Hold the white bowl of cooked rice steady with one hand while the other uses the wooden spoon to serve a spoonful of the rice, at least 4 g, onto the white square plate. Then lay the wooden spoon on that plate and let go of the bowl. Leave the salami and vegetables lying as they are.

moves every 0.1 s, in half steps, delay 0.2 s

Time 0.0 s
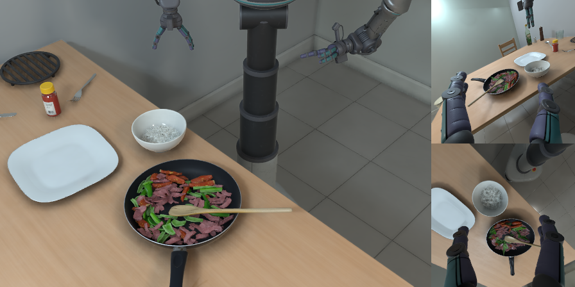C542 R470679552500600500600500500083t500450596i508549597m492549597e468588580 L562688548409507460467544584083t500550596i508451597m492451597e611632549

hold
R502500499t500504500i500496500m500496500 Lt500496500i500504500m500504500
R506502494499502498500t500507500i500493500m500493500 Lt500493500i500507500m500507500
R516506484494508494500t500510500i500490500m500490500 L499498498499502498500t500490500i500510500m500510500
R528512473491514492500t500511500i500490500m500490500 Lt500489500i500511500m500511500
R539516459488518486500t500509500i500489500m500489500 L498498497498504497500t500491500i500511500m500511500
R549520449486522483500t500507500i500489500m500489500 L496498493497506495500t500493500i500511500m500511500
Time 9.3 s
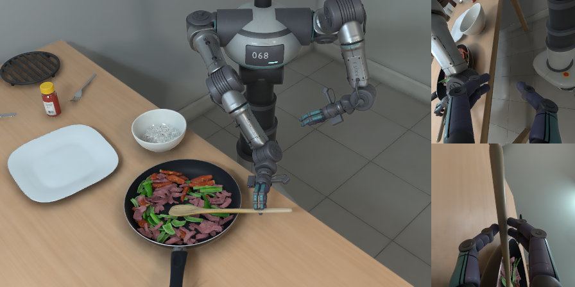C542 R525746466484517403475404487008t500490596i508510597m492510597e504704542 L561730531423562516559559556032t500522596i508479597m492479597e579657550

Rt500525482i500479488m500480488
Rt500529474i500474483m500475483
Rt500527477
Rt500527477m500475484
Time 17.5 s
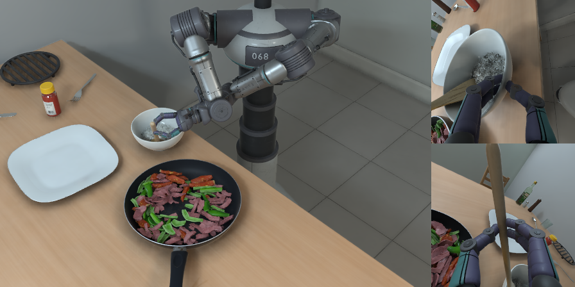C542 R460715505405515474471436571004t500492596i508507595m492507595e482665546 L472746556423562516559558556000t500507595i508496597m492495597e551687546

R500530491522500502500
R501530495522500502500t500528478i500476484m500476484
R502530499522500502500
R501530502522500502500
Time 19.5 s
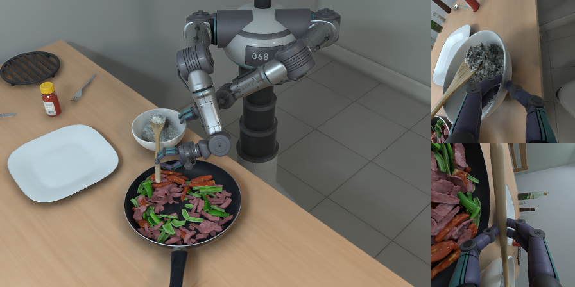C542 R460738500405528490471404503004t500492596i508507595m492507595e486686539 L472746556423562516559558556000t500507596i508496597m492495597e551687546

R501492481519498505500
R502492483519500505500
R502494487515500505500
R502496492508500502500
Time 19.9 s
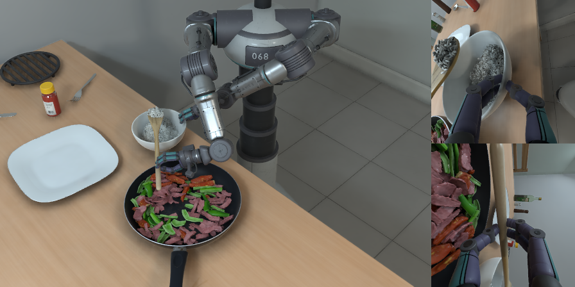C542 R460737496403525494475404488004t500492596i508507595m492507595e488690538 L472746556423562516559558556000t500507596i508496597m492495597e551687546

R500496496t500529477i500476485m500477485
hold
hold
hold
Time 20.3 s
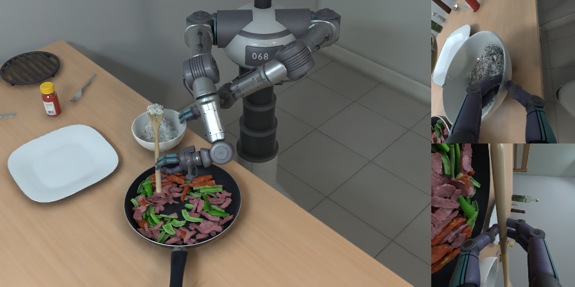C542 R460736495403525495476404485004t500492596i508507595m492507595e488691538 L472746556423562516559558556000t500507596i508496597m492495597e551687546

hold
hold
hold
hold
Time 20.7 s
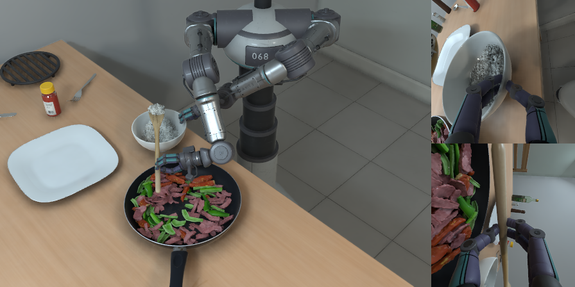C542 R460736495403525495476404485004t500492596i508507595m492507595e488691538 L472746556423562516559558556000t500507596i508496597m492495597e551687546

hold
hold
hold
hold
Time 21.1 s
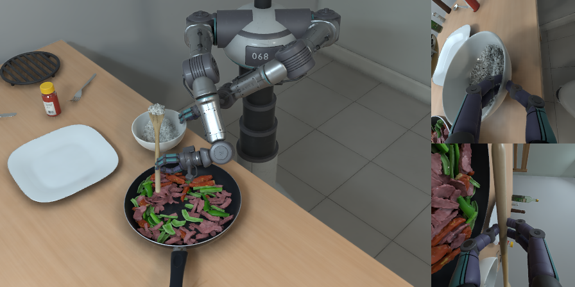C542 R460736495403525495476404485004t500492596i508507595m492507595e488691538 L472746556423562516559558556000t500507596i508496597m492495597e551687546

hold
hold
R497500499502498499500
R493500495502496496500
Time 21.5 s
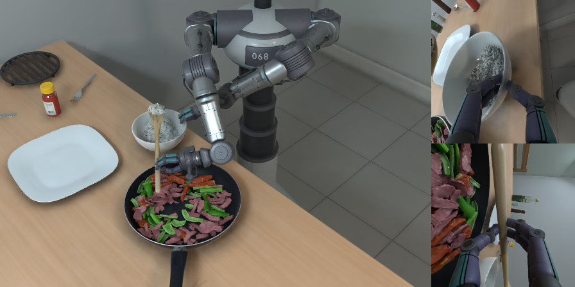C542 R460736495403525495476404485004t500492596i508507595m492507595e488691538 L472746556423562516559558556000t500507596i508496597m492496597e551687546

R486500492501496495500
R476500486502492492500
R469500481502488492500
R458500475501484495500
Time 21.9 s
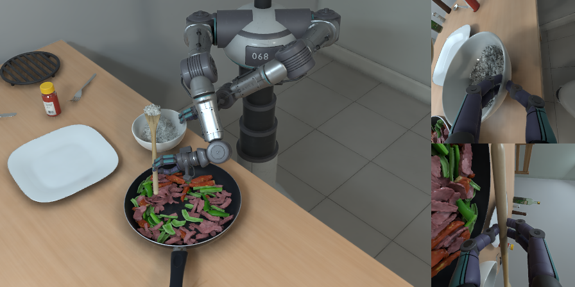C542 R458737493404528493474405483004t500492596i508507595m492507595e487691538 L472746556423562516559558556000t500507596i508495597m492496597e551687546

R450500473500482496500
R445500472498480497500
R445500472496478498500
R445502472494478497500
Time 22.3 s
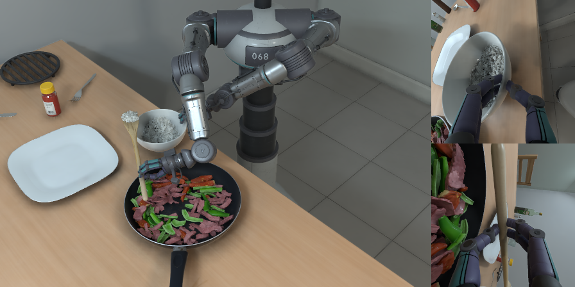C542 R447737487408532479472406479004t500492596i508507595m492507595e480689539 L472746556423562516559558556000t500507596i508495597m492496597e551687546

R446502473492480493500t500529476m500477486
R449502479491482492500
R451502482490482490500
R454504485490482487500
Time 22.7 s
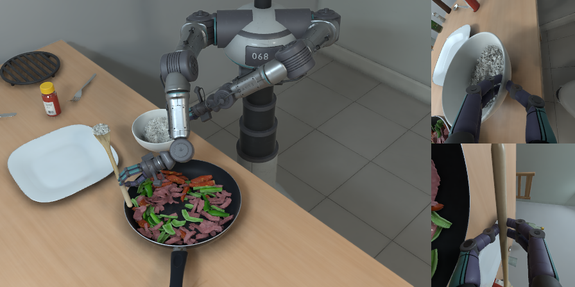C542 R437737481412534466472406480004t500492596i508507596m492507596e474689540 L472746556423562516559558556000t500507596i508495597m492496597e551687546

R455502486491484484500
R458500487490486483500
R460500491491486480500
R464496497493488479500
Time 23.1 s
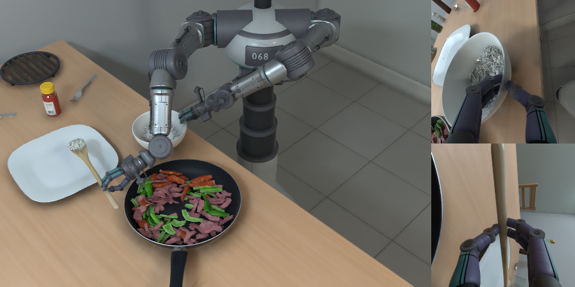C542 R426738477423540451463409483004t500492595i508508596m492507596e465688543 L472746556423562516559558556000t500507596i508495597m492496597e551687546

R469492502492490477500
R472484504492490474500
R476478507494492473500
R479474512496494472500
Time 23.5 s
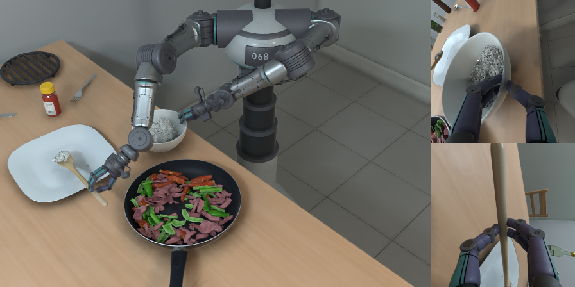C542 R419737477435549442449415485004t500492595i508508596m492507596e457685547 L472746556423562516559558556000t500507596i508495597m492496597e551687546

R481470515495496471500
R482466517495496471500
R482466517495496471500
R482466517493494472500
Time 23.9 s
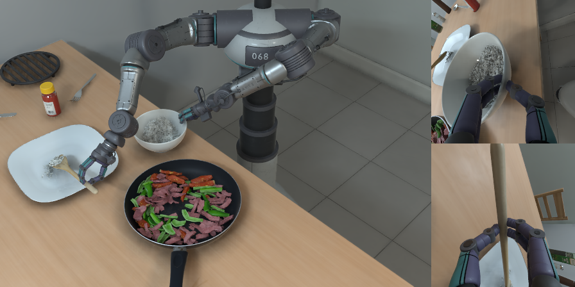C542 R415731480449559438433427486004t500492595i508508596m492507596e450678553 L472746556423562516559558556000t500507596i508495597m492496597e551687546

R480464518489494472500e463484540
R480462521489494472500e459494546
R480460521490494474500e457508550
R481462520489492476500m500476484e458518547
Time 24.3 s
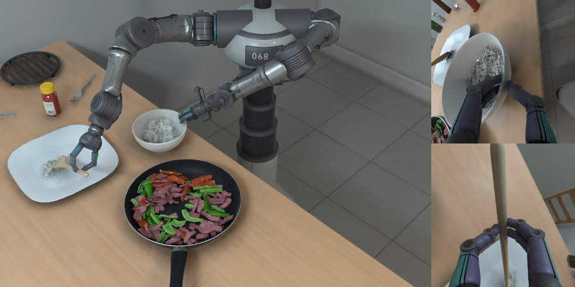C542 R411723484465564432419442488004t500492595i508508596m492507596e442676562 L472746556423562516559558556000t500507596i508495597m492496597e551687546

R483466519488492479500e465518540
R486472515490494483500
R488478511494496485500
R493486508497496490500 Le498494501
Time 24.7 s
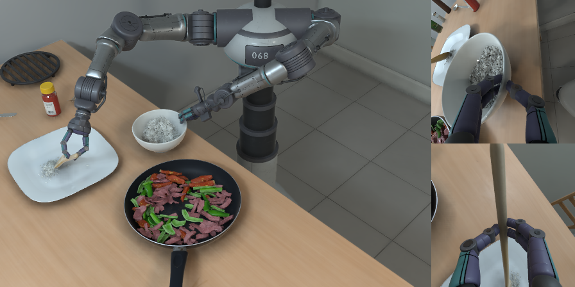C542 R408716487479562425412455488004t500492595i508508596m492507596e435679571 L472746556423562516559558556000t500507596i508495597m492496597e551688545

R498492504498498497500
hold
hold
hold
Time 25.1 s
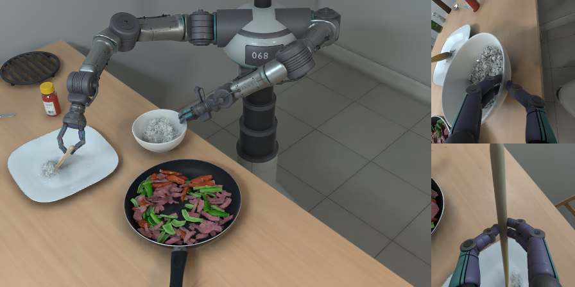C542 R407714488482562423410459487004t500492595i508508596m492507596e434681573 L472746556423562516559558556000t500507596i508495597m492496597e551688545

hold
hold
hold
R504502502502500503500
R511508503504502507500
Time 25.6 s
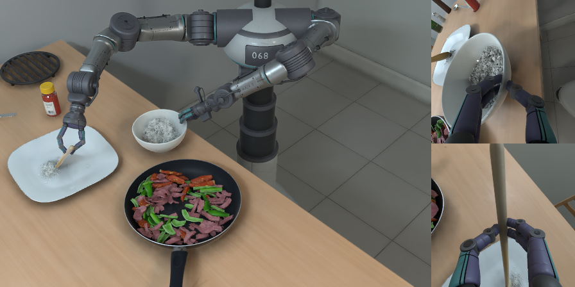C542 R407714488482562423410459487004t500492595i508508596m492507596e434681573 L472746556423562516559558556000t500507596i508495597m492496597e551688545

R521520504510506513500
R528532505515510522500
R526542506518512527500
R520550507519512529500e539466455
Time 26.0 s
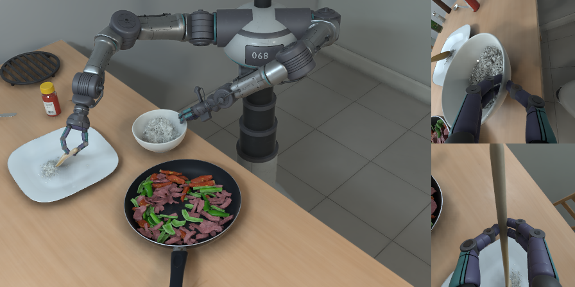C542 R409718489475564427413453488004t500492595i508508596m492507596e436676571 L472746556423562516559558556000t500507596i508495597m492496597e551688545

R515554505519512529500e538486453
R510558506517512530500
R505562509518512531500
R500564509518512531500
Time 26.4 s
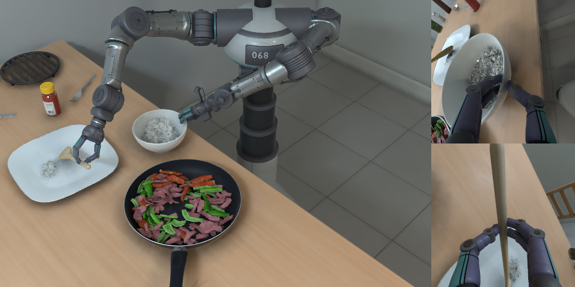C542 R413729490456566439424437487004t500492595i508508596m492507596e443673562 L472746556423562516559558556000t500507596i508495597m492496597e551688545

R496566509519512529500
R493566511518510527500
R493558511516508523500
R494548510511508519500
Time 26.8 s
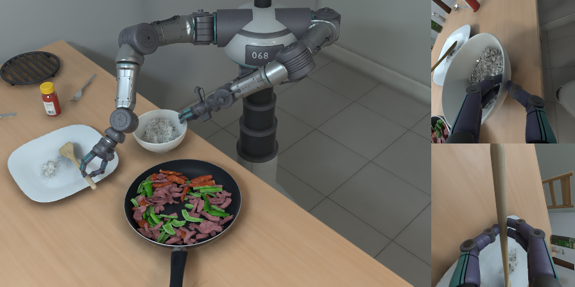C542 R412743492437562453438424483004t500492595i508508596m492507596e449682553 L472746556423562516559558556000t500507596i508495597m492496597e551688545

R497534506508506514500
R498524504506504510500
R498514504
R499508503
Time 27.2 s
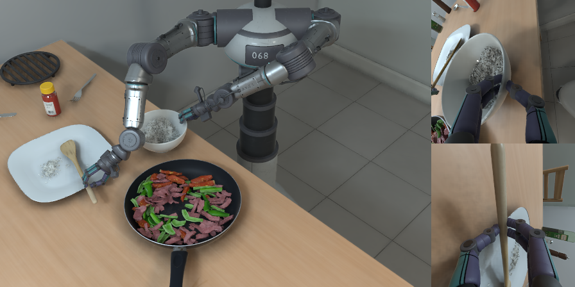C542 R411752494427556461447417480004t500492595i508508596m492507596e453689549 L472746556423562516559558556000t500507596i508495597m492496597e551688545

hold
hold
Rt500527478m500474483
hold
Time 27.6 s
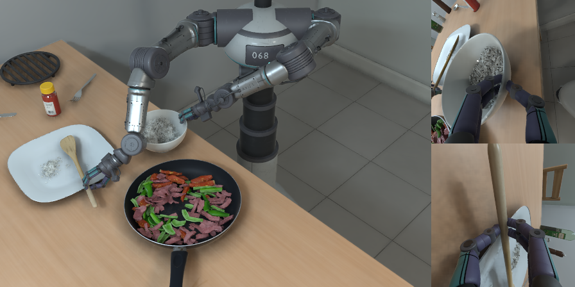C542 R411754494426555461449417480004t500493595i508508596m492508596e453690548 L472746556423562516559559556000t500507596i508495597m492496597e551688545

hold
R499500503
R499498503t500522485i500480489m500479488
Rt500508496i500493497m500492497
Rt500499500i500500501m500501500
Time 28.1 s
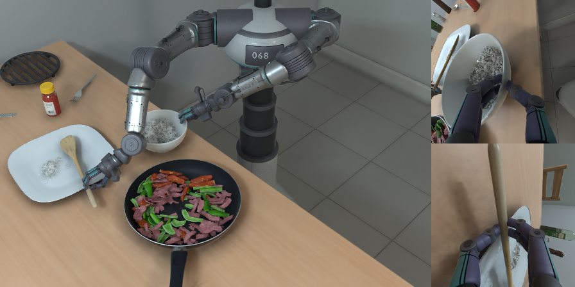C542 R411754494426555461449417479004t500493595i508508596m492508596e453690548 L472746556423562516559559556000t500507596i508495597m492496597e551688545

Ri500501500
hold
Rt500499500i500500499m500500499
Rt500497500i500502499m500502500
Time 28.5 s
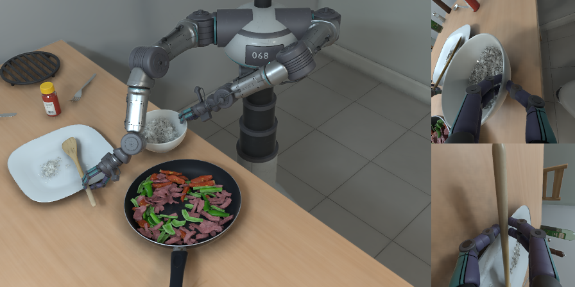C542 R411753495426555462448417479008t500491595i508511597m492510597e453690548 L472746556423562516559559556000t500507596i508495597m492496597e551688545

Rt500496500i500503499m500504500
hold
Ri500502500
R500498500t500498500
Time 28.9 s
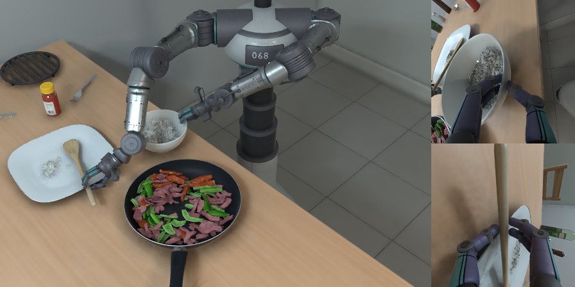C542 R411754495426555462448417479013t500488595i508513596m492513596e453690549 L472746556423562516559558556000t500507596i508495597m492496597e551688545

Rt500498501i500501501
R504496502t500498501 Lt500491496i500508496m500507497
R507494505 Lt500497499i500503499m500502499
R511490507t500497500i500502500m500502500 Lt500501500i500499500m500499500
R513486506t500494500i500505500m500506500
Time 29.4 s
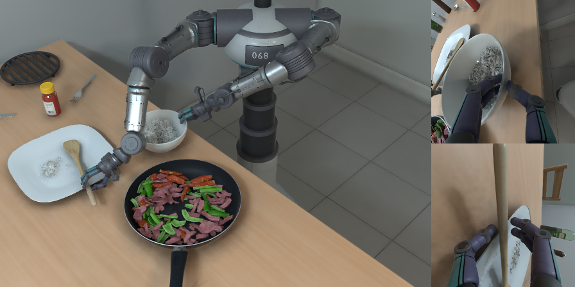C542 R411753495426556462448417479018t500485596i508515597m492514597e453689549 L472746556423562516559558556000t500507596i508495597m492496597e551688545

R516482507t500492500i500508500m500508500 Lt500501500m500499500
R513472506 L502496499t500501500i500499500
R510462506 L504488500t500503500i500497500m500497500
R507452505 L509478500t500507499i500492499m500492499
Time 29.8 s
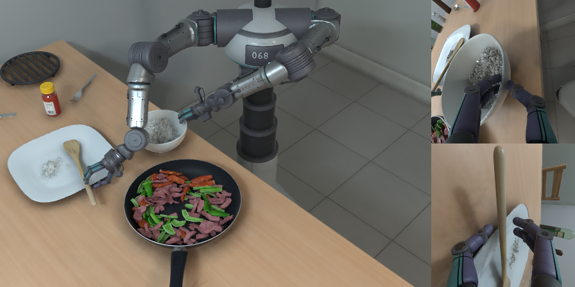C542 R414750496426555462448417480029t500479596i508520597m492520597e453684550 L472746556423562516559559556004t500509596i508493597m492494597e551688545

R506446503 L515466498t500510500i500490500m500489500e526486490
R504442502 L528454496t500511500i500488500m500488500e549488481
R504442502 L540446493t500510500i500489500m500489500e560486480
R504448502 L546442492t500506500e563474485
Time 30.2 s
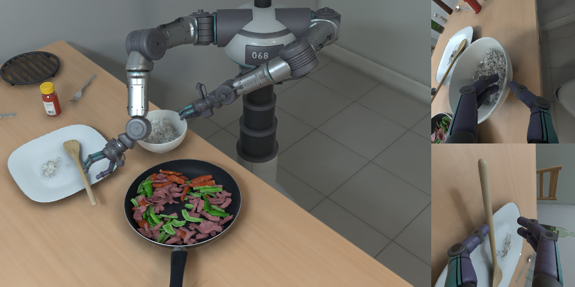C542 R415739497426555461448417479034t500477596i508523597m492523597e452675553 L475740555423562516559559556019t500516596i508486597m492486597e557685543

R504458502 L546444492
R503472501 L534458495
R500484500 L519476496
R500492500 L508490498
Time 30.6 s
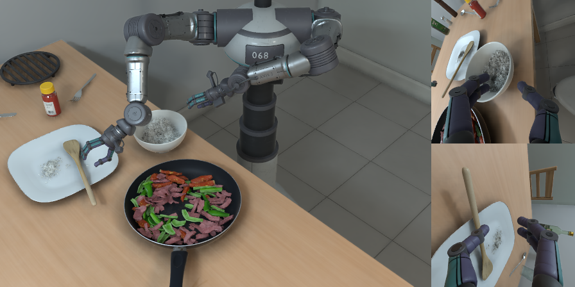C542 R416729498426555461448417480035t500477596i508523597m492523597e452669556 L484728554423562516558559556035t500524596i508477597m492478597e569679541

hold
hold
hold
hold
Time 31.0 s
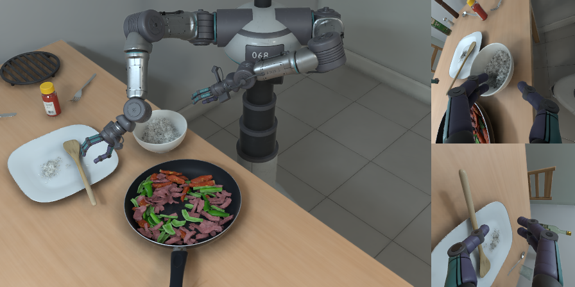C542 R416728497426555462448417479035t500477596i508523597m492523597e452668556 L486726553423562516559559556035t500524596i508477597m492477597e570679541

hold
hold
hold
hold
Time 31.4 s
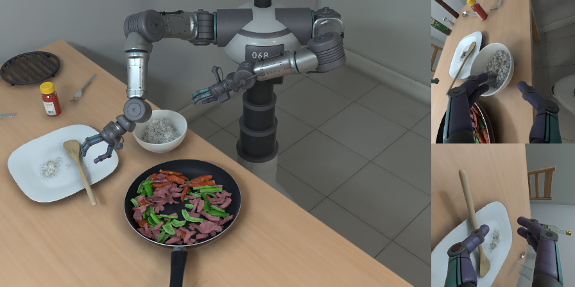C542 R416728497426555462448417480035t500477596i508523597m492523597e452668556 L486726553423562516559559556035t500524596i508477597m492477597e570679541

hold
hold
hold
hold
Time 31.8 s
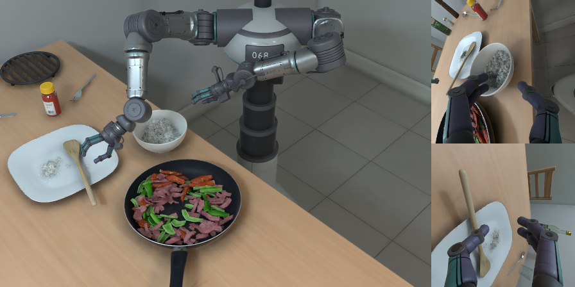C542 R416728497426555462448417480035t500477596i508523597m492523597e452668556 L486726553423562516559559556035t500524596i508477597m492477597e570679541

done
